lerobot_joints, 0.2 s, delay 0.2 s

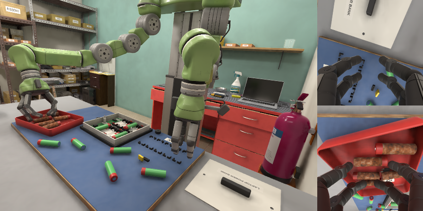R joints 14 47 9 35 164 120 -55, 651 -231 52, -1 43 -90, -100 -3 0, 65, tips 18 -39 146, 18 42 147, -18 14 142, -18 -14 142. L joints 17 -4 60 55 58 -146 -122, 508 327 85, -1 1 -100, 96 28 0, 31, tips 19 24 147, 18 -24 147, -18 -24 146, -18 24 146. Torso joints 704. Base. Camera 878 488 314, -78 -55 -28, -59 80 9
{"right_j1.pos": 14.0, "right_j2.pos": 47.2, "right_j3.pos": 8.6, "right_j4.pos": 35.3, "right_j5.pos": 163.8, "right_j6.pos": 120.5, "right_j7.pos": -54.8, "right_grip.pos": 51, "right_thumb_x.pos": 18.3, "right_thumb_y.pos": -39.3, "right_thumb_z.pos": 146.4, "right_index_x.pos": 18.4, "right_index_y.pos": 41.6, "right_index_z.pos": 146.8, "right_middle_x.pos": -18.4, "right_middle_y.pos": 14.4, "right_middle_z.pos": 141.7, "right_ring_x.pos": -18.4, "right_ring_y.pos": -14.4, "right_ring_z.pos": 141.7, "left_j1.pos": 16.8, "left_j2.pos": -4.0, "left_j3.pos": 60.4, "left_j4.pos": 55.2, "left_j5.pos": 58.0, "left_j6.pos": -145.7, "left_j7.pos": -122.3, "left_grip.pos": 25, "left_thumb_x.pos": 18.7, "left_thumb_y.pos": 23.5, "left_thumb_z.pos": 146.7, "left_index_x.pos": 18.4, "left_index_y.pos": -23.6, "left_index_z.pos": 146.6, "left_middle_x.pos": -18.4, "left_middle_y.pos": -23.8, "left_middle_z.pos": 146.3, "left_ring_x.pos": -18.4, "left_ring_y.pos": 23.7, "left_ring_z.pos": 146.1, "t1.pos": 704.0, "forward.pos": 0.0, "left.pos": 0.0, "turn_left.pos": 0.0}

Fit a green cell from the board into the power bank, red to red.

{"right_j1.pos": 14.3, "right_j2.pos": 37.4, "right_j3.pos": 18.9, "right_j4.pos": 44.0, "right_j5.pos": 156.6, "right_j6.pos": 132.4, "right_j7.pos": -56.3, "right_grip.pos": 66, "right_thumb_x.pos": 18.3, "right_thumb_y.pos": -47.7, "right_thumb_z.pos": 146.5, "right_index_x.pos": 18.4, "right_index_y.pos": 49.8, "right_index_z.pos": 146.9, "right_middle_x.pos": -18.4, "right_middle_y.pos": 44.8, "right_middle_z.pos": 146.6, "right_ring_x.pos": -18.4, "right_ring_y.pos": -44.8, "right_ring_z.pos": 146.6, "left_j1.pos": 4.4, "left_j2.pos": -1.0, "left_j3.pos": 62.2, "left_j4.pos": 47.4, "left_j5.pos": 53.4, "left_j6.pos": -139.0, "left_j7.pos": -97.7, "left_grip.pos": 25, "left_thumb_x.pos": 18.7, "left_thumb_y.pos": 23.2, "left_thumb_z.pos": 146.3, "left_index_x.pos": 18.4, "left_index_y.pos": -23.7, "left_index_z.pos": 146.5, "left_middle_x.pos": -18.4, "left_middle_y.pos": -23.5, "left_middle_z.pos": 146.1, "left_ring_x.pos": -18.4, "left_ring_y.pos": 23.3, "left_ring_z.pos": 146.0, "t1.pos": 703.9, "forward.pos": 0.0, "left.pos": 0.1, "turn_left.pos": 0.0}
